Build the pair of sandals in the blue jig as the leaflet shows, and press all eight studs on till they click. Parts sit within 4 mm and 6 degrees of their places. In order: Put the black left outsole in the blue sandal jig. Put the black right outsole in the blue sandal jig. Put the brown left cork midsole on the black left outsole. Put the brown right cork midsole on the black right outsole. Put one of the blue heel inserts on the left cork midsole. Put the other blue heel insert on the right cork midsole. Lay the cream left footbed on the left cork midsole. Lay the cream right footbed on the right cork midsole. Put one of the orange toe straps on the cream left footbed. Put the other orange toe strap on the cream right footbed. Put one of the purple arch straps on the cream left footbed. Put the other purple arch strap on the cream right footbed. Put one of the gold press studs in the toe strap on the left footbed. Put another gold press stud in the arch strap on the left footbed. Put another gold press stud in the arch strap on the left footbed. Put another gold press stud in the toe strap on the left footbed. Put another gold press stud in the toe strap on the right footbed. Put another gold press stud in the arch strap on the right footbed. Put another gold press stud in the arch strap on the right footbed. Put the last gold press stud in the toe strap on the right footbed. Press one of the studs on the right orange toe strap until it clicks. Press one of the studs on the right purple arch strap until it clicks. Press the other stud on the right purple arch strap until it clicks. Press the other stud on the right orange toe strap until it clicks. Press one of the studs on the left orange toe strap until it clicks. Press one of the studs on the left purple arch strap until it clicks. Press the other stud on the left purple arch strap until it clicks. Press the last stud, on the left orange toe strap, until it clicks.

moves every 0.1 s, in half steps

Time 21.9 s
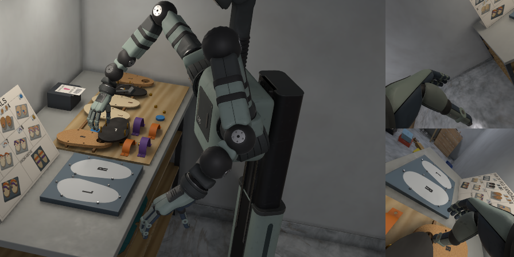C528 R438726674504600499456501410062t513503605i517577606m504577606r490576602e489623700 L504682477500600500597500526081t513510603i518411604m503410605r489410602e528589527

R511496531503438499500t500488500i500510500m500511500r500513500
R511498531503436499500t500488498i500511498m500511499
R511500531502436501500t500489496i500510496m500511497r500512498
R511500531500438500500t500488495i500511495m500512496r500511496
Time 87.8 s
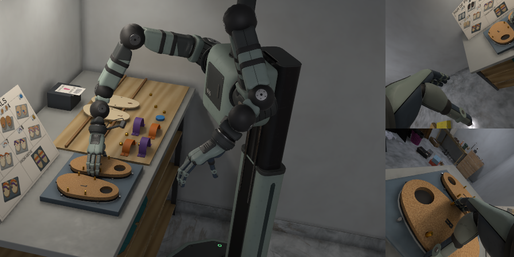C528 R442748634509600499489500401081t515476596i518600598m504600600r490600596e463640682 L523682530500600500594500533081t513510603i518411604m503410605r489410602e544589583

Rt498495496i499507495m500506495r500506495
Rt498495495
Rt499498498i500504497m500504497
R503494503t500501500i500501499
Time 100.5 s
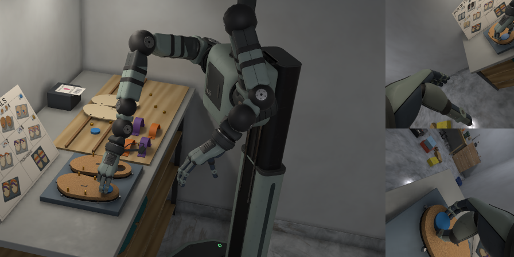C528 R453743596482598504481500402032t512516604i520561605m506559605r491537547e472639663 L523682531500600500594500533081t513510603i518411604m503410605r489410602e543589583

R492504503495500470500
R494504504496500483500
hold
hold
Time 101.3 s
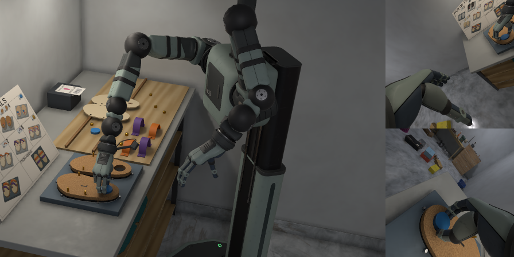C528 R452744596499600500481500402032t512515604i520561605m506559605r491537547e469643667 L523682530500600500594500533081t513510603i518411604m503410605r489410602e544589583

Rt500499500i500501500m500501500
hold
Rt500499500i500501500m500501500
R501502503500500500500t500499500i500502500m500502500
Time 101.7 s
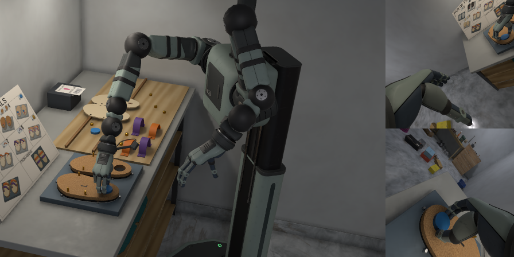C528 R452744596499600500481500402035t513514604i520562605m506560605r491537547e469643667 L523682530500600500594500533081t513510603i518411604m503410605r489410602e544589583

Rt500497500i500504500m500503500
Rt500493500i500509500m500509500r500499502
Rt500488500i499513500m500512500r500498505
Rt500488500i499513500r500498505
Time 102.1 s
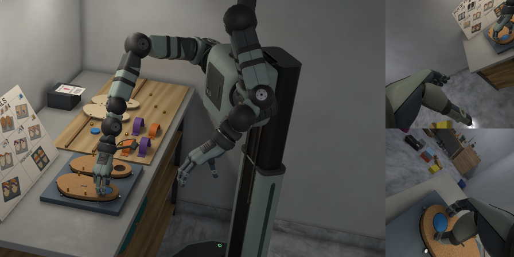C528 R452744596500600500481500402051t513506605i520571605m506569605r491535550e469643667 L523682530500600500594500533081t513510603i518411604m503410605r489410602e544589583

Rt500491499i499511499m500508500r500498506
Rt500500499m499506501r500499504
R500496504t500504500i500504500
R501478509i501496501
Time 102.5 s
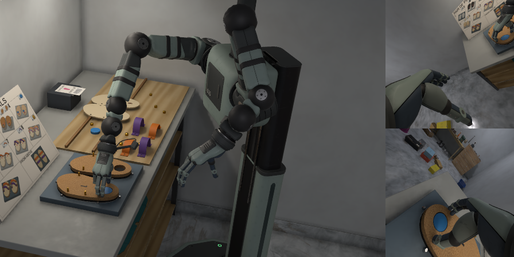C528 R452743597500600500481500402061t513504604i519580605m505575606r491534555e469642667 L523682530500600500594500533081t513510603i518411604m503410605r489410602e544589583

R497458523i501494501r500500501
R488452558m500498499
R480458593i500497500
R475470615
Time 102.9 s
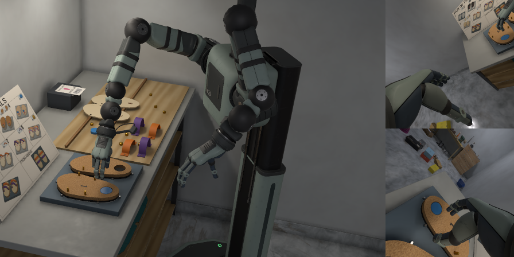C528 R449735608499600500481500402056t512505604i520574605m505574605r491534555e468633676 L523682530500600501594500533081t513510603i518411604m503410605r489410602e544589583

R473480621
R473488621
R473492621
R475494621e495492593
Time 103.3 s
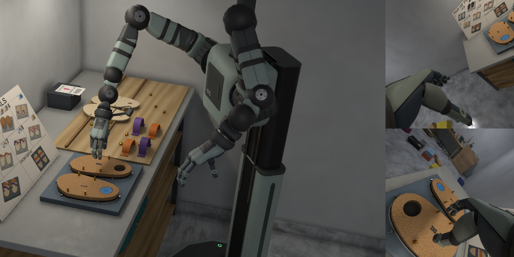C528 R442732637499600500481500402056t512505604i520573605m505574605r491534555e466627695 L523682530500600501594500533081t513510603i518411604m503410605r489410602e544589583

R474496623
R472500624
R471504622
R473506621
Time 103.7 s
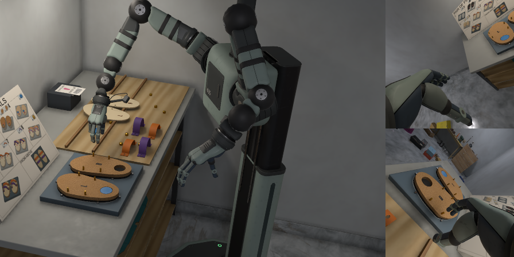C528 R437732660499600500481500402056t512505604i520573605m505574605r491534555e467626714 L523682531500600500594500533081t513510603i518411604m503410605r489410602e544589583

R473508621
R473512621
R472516618
R473522616
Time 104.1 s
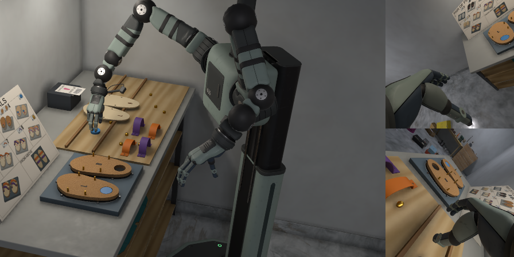C528 R431735686499600500481500402056t512505604i520573605m505574605r491534555e470629728 L523682531500600500594500533081t513510603i518411604m503410605r489410602e543589583

R475528611
R483536586
R488538556
R496524526
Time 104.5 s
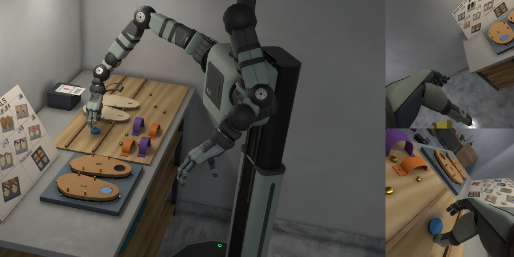C528 R426743706500600500481500402056t512505604i520573605m505574605r491534555e470638735 L523682531500600500594500533081t513510603i518411604m503410605r489410602e543589583

R500506506500500500500
hold
hold
hold
hold
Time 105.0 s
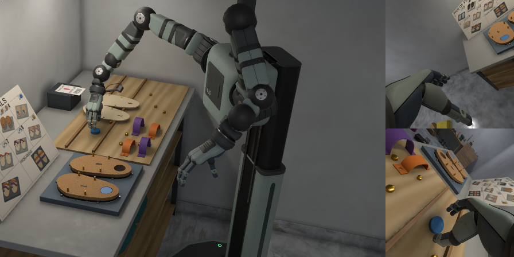C528 R426743706500600500481500402056t512505604i520573605m505574605r491534555e470639736 L523682531500600500594500533081t513510603i518411604m503410605r489410602e543589583

R500516500500502500500
R499532497498502499500
R499534497
R500526500
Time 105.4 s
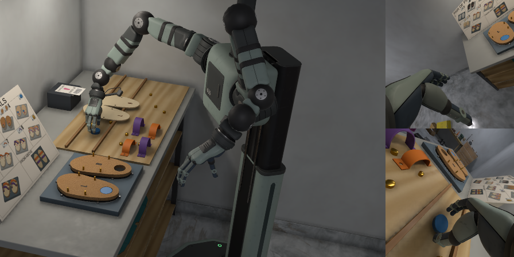C528 R426749706500600500480500402056t512505604i520573605m505574605r491534555e469644735 L523682531500600500594500533081t513510603i518411604m503410605r489410602e543589583

R502514501
hold
hold
hold
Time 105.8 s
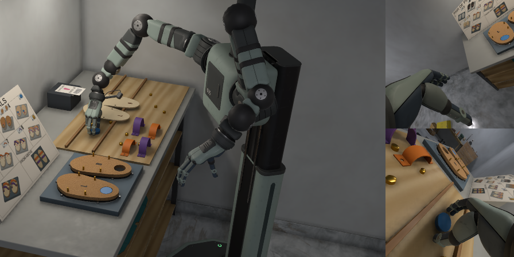C528 R426751706500600499480499402056t512505604i520573605m505574605r491534555e468646735 L523682531500600500594500533081t513510603i518411604m503410605r489410602e543589583

R503498499t500502500i500498500m501498500
Rt500505500i500495500m501495500
Rt500505500i500495500
Rt500505500i500495500m500495500
Rt500505500i500495500m500495500
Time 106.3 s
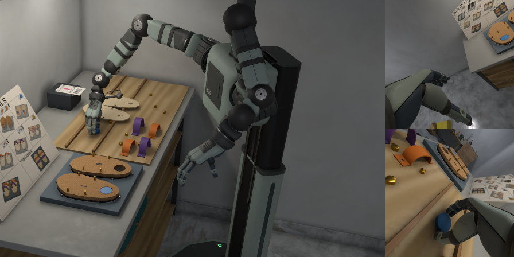C528 R426751706500600499480500402047t513509604i520569605m506569605r491534555e468646735 L523682531500600500594500533081t513510603i518411604m503410605r489410602e543589583

Ri500495500
Rt500504500i500495500m500495500
Rt500504500i500495500m500496500
Rt500504500i500495500m500496500
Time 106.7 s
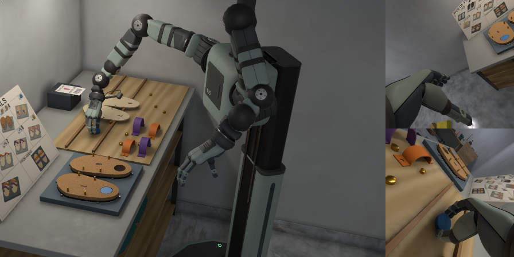C528 R426751706500600499480499402036t513514604i520562605m506563605r491534555e468646735 L523682531500600500594500533081t513510603i518411604m503410605r489410602e543589583

Rt500501500i500499500m500496500
Rt500499500m500496500
Rt500502500i500498500m499500500
Rt500507499i500496499m500499499r500500499
Rt501508499r500500497
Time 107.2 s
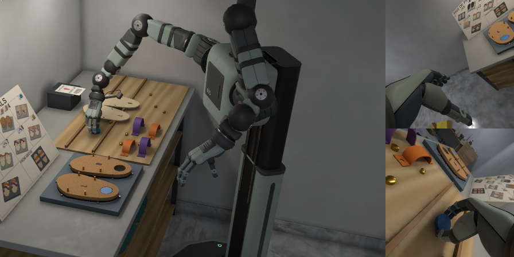C528 R426751706500600499480500402034t512515604i520561605m505561605r491534555e468646735 L523682531500600500594500533081t513510603i518411604m503410605r489410602e543589583

Rm500498500
Ri499496500
R503496499r500500498
R503494499t500507499r500500498
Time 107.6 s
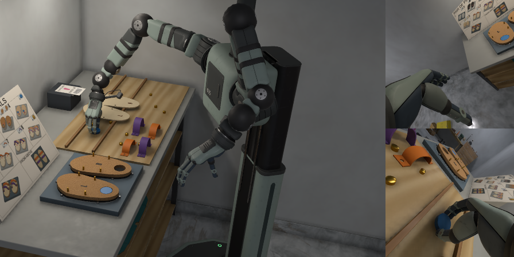C528 R426750706500600499480499402033t513515604i520561606m505561605r492534552e468646735 L523682531500600500594500533081t513510603i518411604m503410605r489410602e543589583

R503488499m500497499r500500498
R504470495r500501498
R510454485e512458503
R525446454i500495499r500501498e513444494
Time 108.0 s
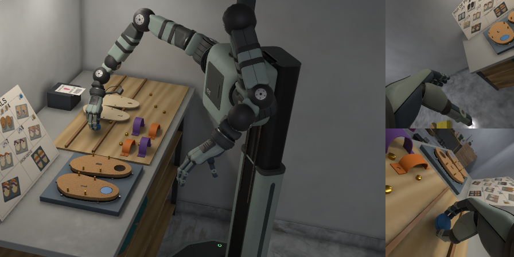C528 R427744703500600499480499402033t512515604i520561606m505561605r491535550e470641735 L523682531500600500594500533081t513510603i518411604m503410605r489410602e543589583

R539448423t501508499
R548456403r500501499
R551466393t501509499i499495499m500497499r500501499
R552474392r500501499
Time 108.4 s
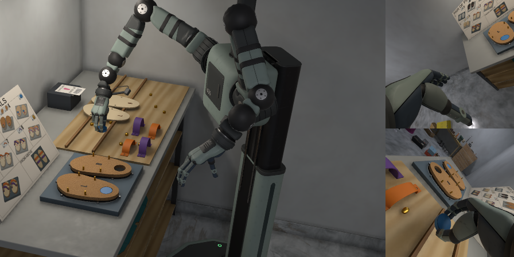C528 R437735682500600500480500402033t512515604i520560606m505561605r491536548e470629729 L523682531500600500594500533081t513510603i518411604m503410605r489410602e543589583

R554482392r500501499
R554486392
R555490390502498501500
R555496390
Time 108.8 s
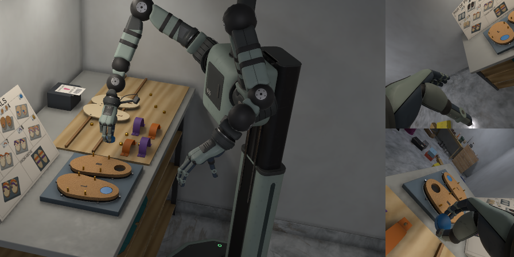C528 R448733658500600500481500402033t512515604i520561606m505561605r491536547e468624715 L523682531500600500594500533081t513510603i518411604m503410605r489410602e543589583

R554502392
R553510394e488514422
R548518401
R537528424
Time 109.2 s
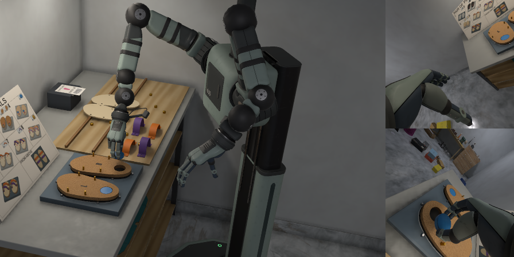C528 R458736636500600500481500402033t512515604i520561606m505561605r491536547e466626698 L523682531500600500594500533081t513510603i518411604m503410605r489410602e543589583

R524534451
R513524479
hold
R501498503
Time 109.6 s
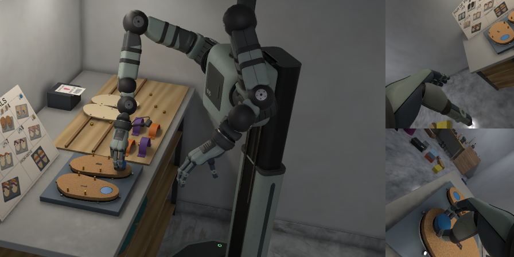C528 R460740631500600500481500402033t512515604i520561606m505561605r491536547e465630691 L523682530500600500594500533081t513510603i518411604m503410605r489410602e544589583

R501498503
hold
hold
hold
R500500504
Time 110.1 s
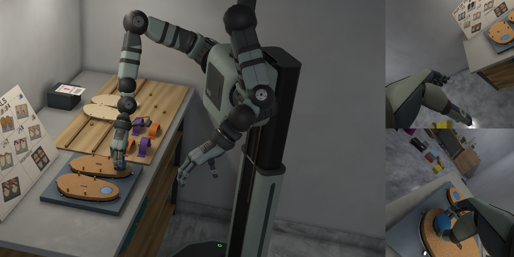C528 R460740631500600500481500402033t512515604i520561606m505561605r491536547e465630691 L523682530500600500594500533081t513510603i518411604m503410605r489410602e544589583

hold
hold
R501498503
hold
R500500500501500509500
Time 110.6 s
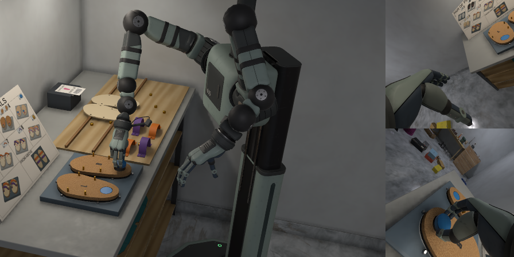C528 R460740632499600500481500402033t512515604i520561606m505561605r491536547e465630691 L523682531500600500594500533081t513510603i518411604m503410605r489410602e544589583

R498502499504502523500
R499504497505502530500
R503508497505500526500
R507510499504498517500
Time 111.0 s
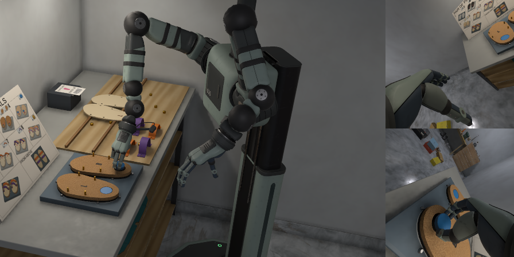C528 R459742631481598504480500402033t512515604i520561606m505561605r491536547e466630685 L523682530500600500594500533081t513510603i518411604m503410605r489410602e544589583

R508506501
R507502503499500502500
R508500501
R504500501497500490500
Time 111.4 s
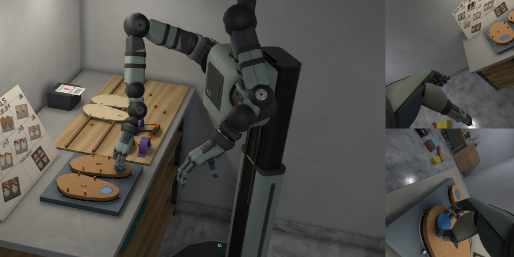C528 R461742631480598504480500402033t512515604i520561606m505561605r491536547e466631683 L523682531500600500594500533081t513510603i518411604m503410605r489410602e544589583

R497502503494500472500
R491502505494500467500
R493502506494500476500
R497502503498500488500
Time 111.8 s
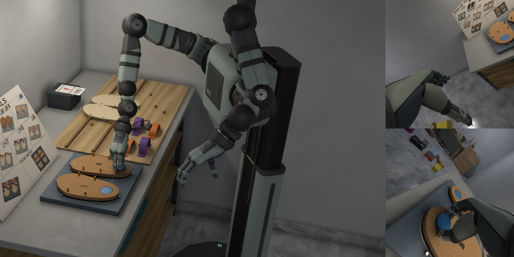C528 R460743631499600500480500402033t512516604i520561606m505561605r491536547e464633689 L523682531500600500594500533081t513510603i518411604m503410605r489410602e544589583

hold
hold
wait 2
Rt500504500i500497500m500499500
Rt500501500i500499500m500499500
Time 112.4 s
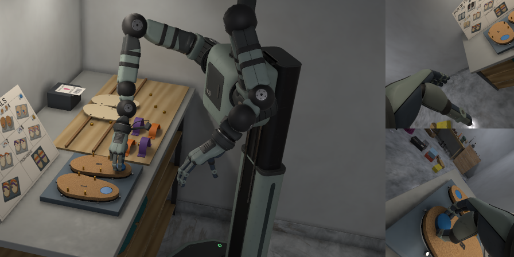C528 R460743631499600500480500402033t512515605i520561606m505561605r491536547e464633689 L523682531500600500594500533081t513510603i518411604m503410605r489410602e544589583

Rt500499500i500501500m500501500
hold
Rt500499500i500502500m500502500
Rt500499500
Rt500495500i500505500m500505500
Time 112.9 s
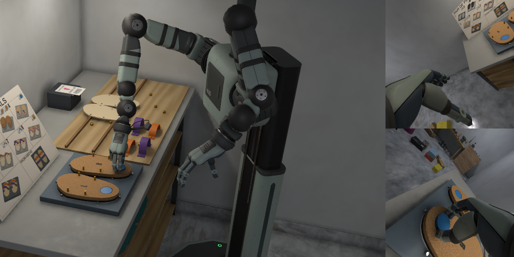C528 R460743631499600500480500402037t512513605i520563606m505563605r491536547e464633689 L523682531500600500594500533081t513510603i518411604m503410605r489410602e544589583

Rt500493500i500509500m500508500r500499504
Rt500492500i500510500m500509500
Rt500495500r500499504
Ri500503499r500499504
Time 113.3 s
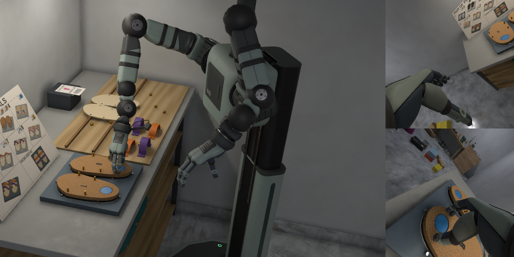C528 R460743631499600500480500402053t512506605i520572606m505572605r491535551e464633689 L523682531500600500594500533081t513510603i518411604m503410605r489410602e544589583

Rr500499504
R501484503r500499503
R501456503
R502450501
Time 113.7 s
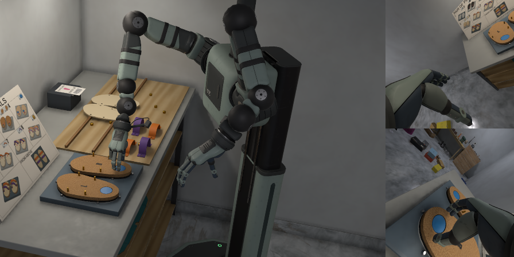C528 R460739631499600500480500402055t512505605i520573605m505572605r492534555e465629690 L523682531500600500594499533081t513510603i518411604m503410605r489410602e544589583

R504472501
hold
hold
hold
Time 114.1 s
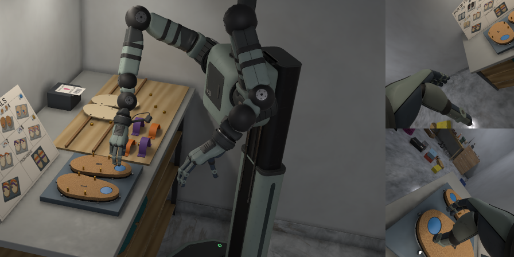C528 R460736631499600500480500402055t512505605i520573605m505572605r492534555e466626691 L523682531500600500594500533081t513510603i518411604m503410605r489410602e544589583

Rt500499500i500502500m500501500
Rt500491499i499512498m500507499r500500505
Rt499478495i498524493m499515497r499507525
Rt500470489i498532487m499530490r497540541
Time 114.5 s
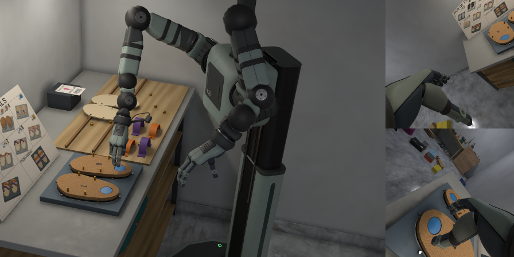C528 R460736631499600500480500402072t512497604i520584603m505579604r491533562e466626691 L523682531500600500594500533081t513510603i518411604m503410605r489410602e544589583

Rt500473487i498523489m498530488r498564532
Rt500483489i499515490r499566511
Rt501492493m499512493
Rt501497496
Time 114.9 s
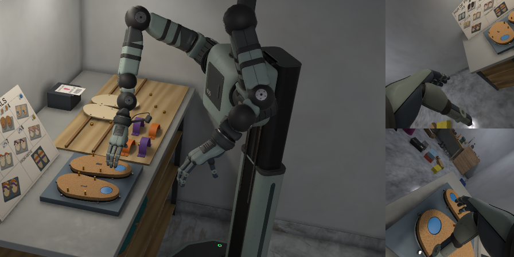C528 R460736631499600500480500402081t512471592i518608592m503607593r489597595e466626691 L523682531500600500594500533081t513510603i518411604m503410605r489410602e544589583

Rr500510495
R499490513498500499500t500503503i500497503m500495504r500499503
R496474533t500504504i500496504r500497503
R487466566498502499500t500504504i500496504r500495504
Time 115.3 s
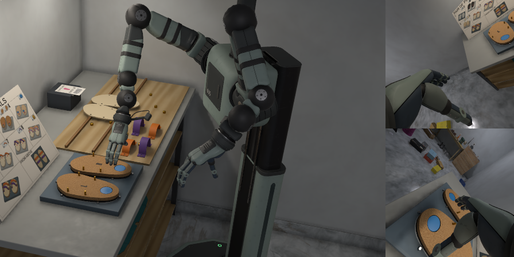C528 R459733634500600500480500402081t513471592i518607592m503607594r489606592e467624694 L523682530500600501594500533081t513510603i518411604m503410605r489410602e544589583

R480470600499502497500t500504503i500495504m500496504r500497502
R476478624i500496503m500497502
R475486632499502497500
R472494633497502497500i500499500e526502612
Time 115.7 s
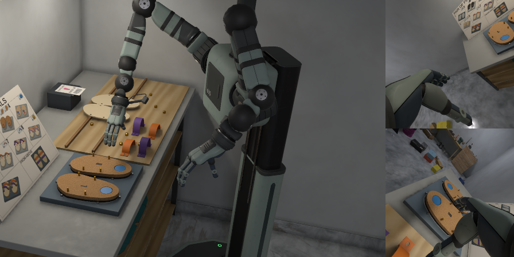C528 R454729658501600499479499402081t513475595i518603596m503603597r489603594e471620716 L523682531500600500594500533081t513510603i518411604m503410605r489410602e544589583

R473500631497502497500t500502501i500497502m500498501
R472504633499502497500t500499499i500500501m500500501
R473506631499502497500t500501500i500501500
R473508631499502497500i500501499
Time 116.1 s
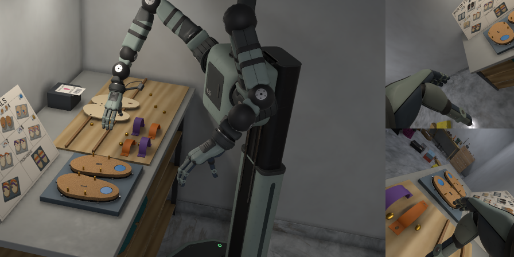C528 R449729683503600497478498403081t513476595i518602597m503602598r489603594e478622736 L523682531500600500594500533081t513510603i518411604m503410605r489410602e544589583

R473512631499502497500t500501501
R473516631499502497500
R471520631499502497500m500500499
R472524629499502497500
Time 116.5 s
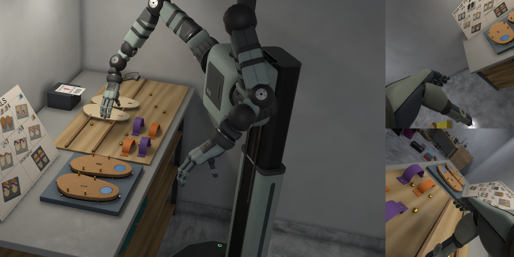C528 R442733715505600495476496403081t513477596i518602596m503603598r489603594e482628747 L523682531500600500594500533081t513510603i518411604m503410605r489410602e543589583

R473532627499502497500
R478538608499502497500
R484544578
R492534546
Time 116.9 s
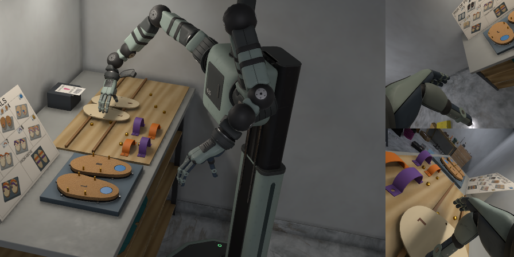C528 R437741738507600494475496403081t513477596i518602596m503603597r489603594e483643754 L523682531500600500594500533081t513510603i518411604m503410605r489410602e543589583

R500516517
hold
R501496496
hold
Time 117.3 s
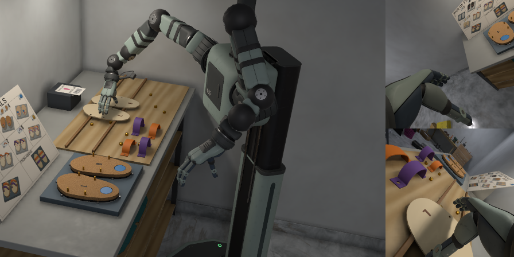C528 R437743741507600494475496403081t513477596i518602596m503603597r489603594e483646755 L523682531500600500594500533081t513510603i518411604m503410605r489410602e543589583

R499500502
R493504506502498501500
R493510508504496501500
R497518503
